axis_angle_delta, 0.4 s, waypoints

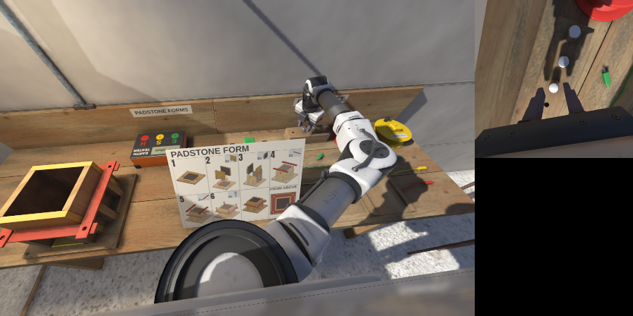R 808 -393 90, 10 -16 -98, -84 -55 0, 36. Base. Camera 244 -9 647, 60 -7 -80, -11 -99 0

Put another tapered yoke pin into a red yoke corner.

position: 0.2 -0.2 -1.7; rotation: -0.97 -0.24 -0.09 0.1
base: 0.0 0.0 0.0
